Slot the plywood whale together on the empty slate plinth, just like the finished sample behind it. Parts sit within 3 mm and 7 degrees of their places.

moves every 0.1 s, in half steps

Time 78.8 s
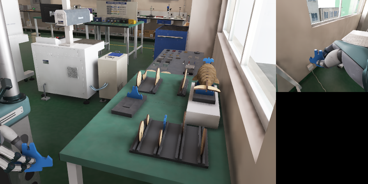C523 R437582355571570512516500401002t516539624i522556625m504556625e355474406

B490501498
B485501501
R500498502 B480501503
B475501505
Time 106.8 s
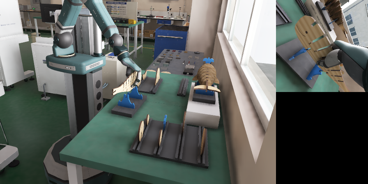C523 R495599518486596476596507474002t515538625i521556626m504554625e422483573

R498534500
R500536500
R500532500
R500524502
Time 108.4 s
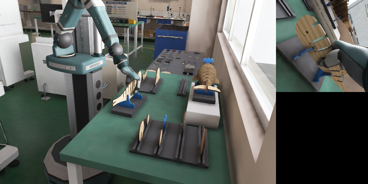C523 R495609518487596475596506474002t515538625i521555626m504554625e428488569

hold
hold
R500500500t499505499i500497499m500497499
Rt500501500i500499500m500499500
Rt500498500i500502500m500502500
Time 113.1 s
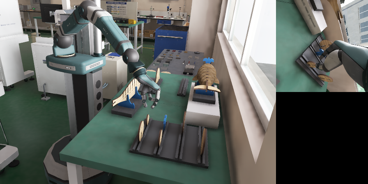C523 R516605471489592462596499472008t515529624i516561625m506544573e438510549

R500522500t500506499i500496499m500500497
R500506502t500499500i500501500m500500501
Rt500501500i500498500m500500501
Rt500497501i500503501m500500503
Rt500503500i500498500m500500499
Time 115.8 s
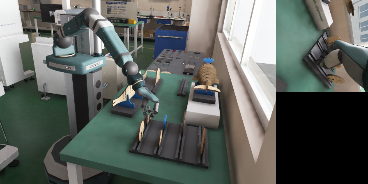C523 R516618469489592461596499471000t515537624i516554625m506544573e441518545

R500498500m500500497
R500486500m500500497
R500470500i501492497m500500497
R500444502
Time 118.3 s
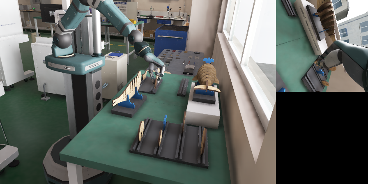C523 R525587504497592460600499491000t515538625i516554626m506545565e434493566

B524500507
B529500509
B534500510
B540500512
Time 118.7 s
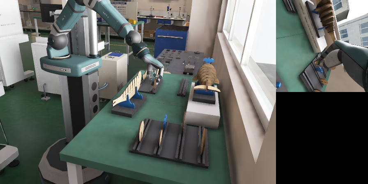C523 R523587497498591460600500494000t515538625i516554626m506545565e430493556

B545501513
B549501515
B553501515
B557501515
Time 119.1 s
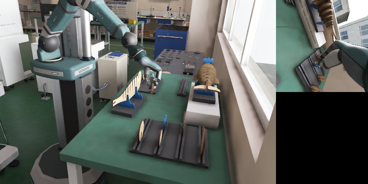C523 R519587484500591460600499498000t515538625i516554626m506545565e423493540

B561501517
B565501518
B568501519
B570501520
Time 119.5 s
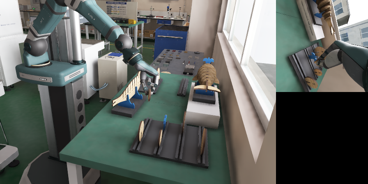C523 R514587467502592460600499503000t515538625i516554626m506545565e416493518

B572501521
B575502522
B576502523
R500500500 B578502522
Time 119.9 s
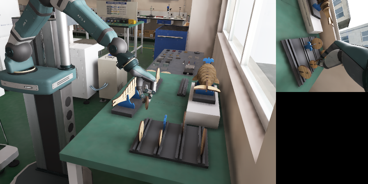C523 R510587448504592460600499509000t515538625i516554626m506545565e409493492

B578502521
B579502522
B579502522
B579501521
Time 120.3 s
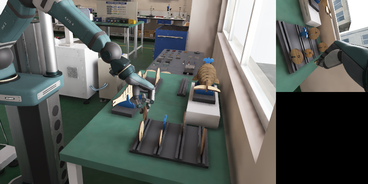C523 R508587426507592460599499516000t515538625i516554626m506545565e404493463

B578501521
B577502522
B575502523
B573502521
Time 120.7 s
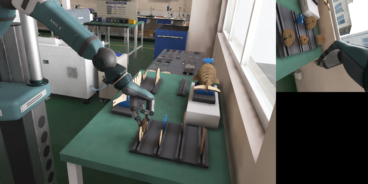C523 R506587405509592461598499522000t515538625i516554626m506545565e400493435

R500500500 B570501519
B568501518
R500500500 B565501518
B562501519
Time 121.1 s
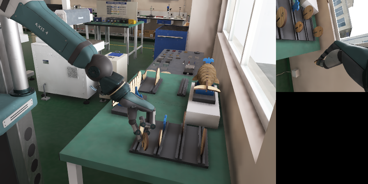C523 R506587385512592461596499527000t515538625i516554626m506545565e398493410

B558501517
B554501516
B550501514
B546501512
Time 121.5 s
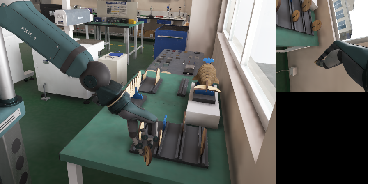C523 R506587370513592462595499532000t515538625i516554626m506545565e398493390

B541501511
B536501510
Rt502508498i501494498 B530500508
B525500506
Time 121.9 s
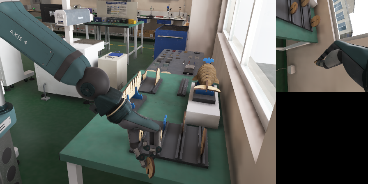C523 R507587360514592462594499535000t515538625i516554626m506545565e398493376

B520500505
B514500505
B509500504
hold
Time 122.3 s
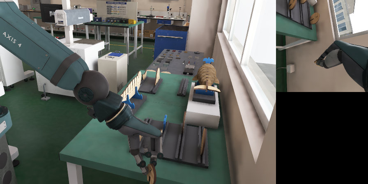C523 R508587355515592463593499536000t516538625i516555626m506545565e398493371

B501500508
B499500519
B499500533
R500500504 B500500544
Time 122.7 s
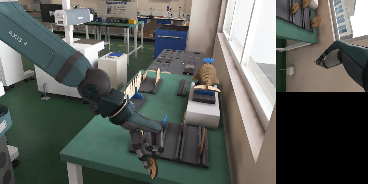C523 R509587363517592463592499540000t516538625i516555626m506545565e399493373

B500500554
B500500563
R500498502 B500500570
B500500576
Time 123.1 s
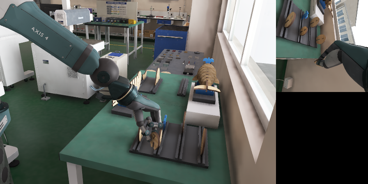C523 R512587388522592466585499553000t516538625i516555626m506545565e402493383

B500500580
B500500582
R500500502500498500500 B500500582
B500500580
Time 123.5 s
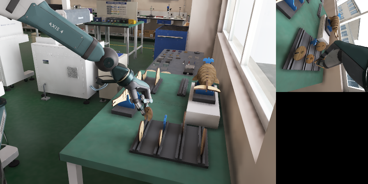C523 R507587432530592473568500573000t516538625i516555626m506545565e402493398

R498500500500500500500 B500500576
B500500570
B500500562
R500498498 B500500552
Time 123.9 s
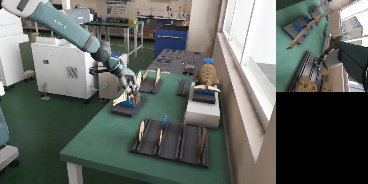C523 R496587465535592479552500586000t516538625i516555626m506545565e400493410

B500500541
R500500498 B499500530
B499500518
R500500498
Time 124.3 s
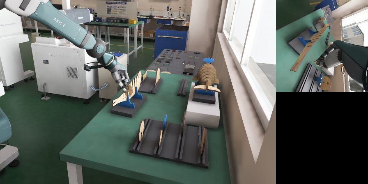C523 R489587478536591483544500590000t516538625i516555626m506545565e398493415

hold
hold
hold
hold
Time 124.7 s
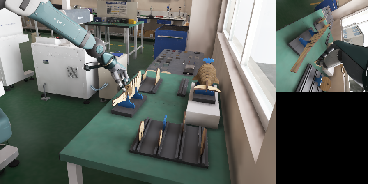C523 R488587479537591483544500590000t516538625i516555626m506545565e398493415

hold
R492498517500496500500
R484496539500494500500
R472494561500490500500
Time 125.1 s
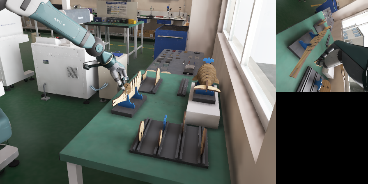C523 R486586484537592484541500591000t516538625i516555626m506545565e398493417

R466494571500488500500
R472506559500490500500
R480518540502494500500
R488518519502496498500
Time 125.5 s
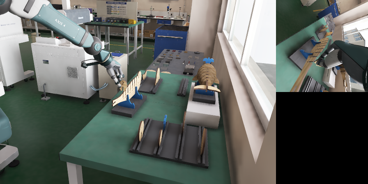C523 R481588494538592486535499594000t516538625i516555626m506545565e397496421

hold
R498502502
hold
hold
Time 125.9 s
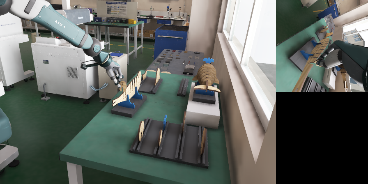C523 R481589495539591487534499594000t516538625i516555626m506545565e397496422

hold
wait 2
R500502498
R498506498
R498520498
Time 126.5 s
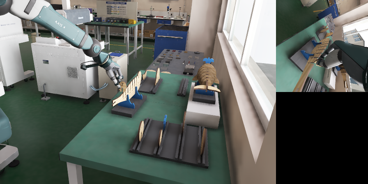C523 R481590495539591487535499594000t516538625i516555626m506545565e397496422

R498534498
R500538500
R500532500
R500520500
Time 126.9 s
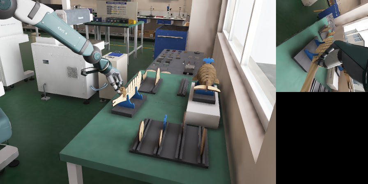C523 R481597495539591487535499594000t516538625i516555626m506545565e399499424

hold
R500502500t500507497i501492497
hold
hold
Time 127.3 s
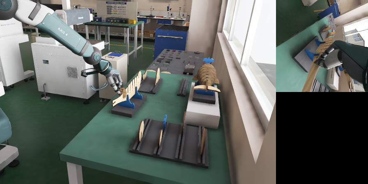C523 R481598495539591487535499594000t515538624i516554626m506545565e399499424

hold
hold
R500502498
R500504498502500498500
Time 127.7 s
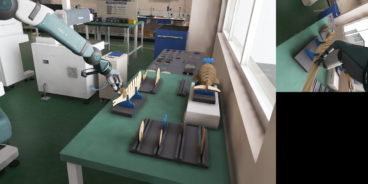C523 R481598495539591487535499594000t515538624i516554626m506545565e399499424

R500512500
R500518500
R500522500
R500518500
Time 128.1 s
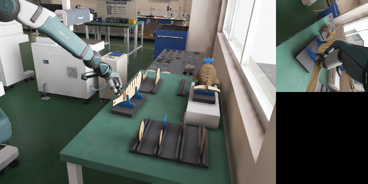C523 R481601495539591488535498594000t515538624i516554626m506545565e400501425

R498512500
R498506500
hold
R500502498
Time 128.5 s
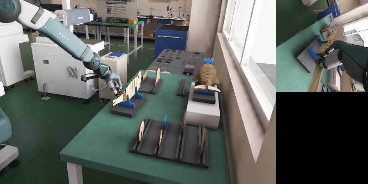C523 R481603495539591488535498594000t515538624i516554626m506545565e401501425

hold
hold
R500500500
Rt501506499i501495499
Rt500502500i500498500
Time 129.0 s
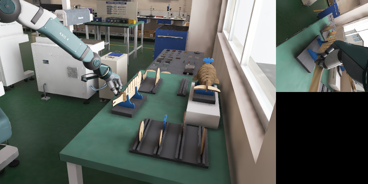C523 R481603494539591488535498594000t515538624i516554626m506545565e401502425

Rt500499500i500501500
Rt500497499i500503499
Rt500495499i499504499
Rt500496500
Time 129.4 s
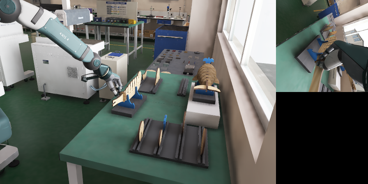C523 R481603494539591488535498594002t515534624i516557625m506545565e401502425

Rt500498500i499504500m500500502
Rm500501503
R498498500m500499506
R485488505i500501500m500499505
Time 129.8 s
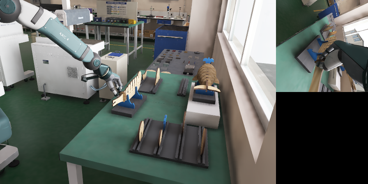C523 R481603495539591488535498594005t515533624i515561625m506544569e401502425

R473474507502498502500t500498500i500502500m500499503
R473448509m500500502
R481428506m500500502
R492428503m500500502
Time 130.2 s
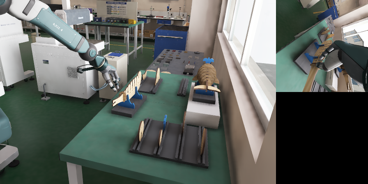C523 R476591496539592489534497594007t515531624i516562625m506544572e396496423

R498446502m500500502
R500470502
R500490500
R500498500500500500500
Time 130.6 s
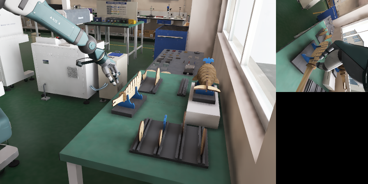C523 R476586496538592489534497594007t515531624i516562625m506544574e394493421

hold
B500500499
B500500491
B500500476
R500500496 B500500457
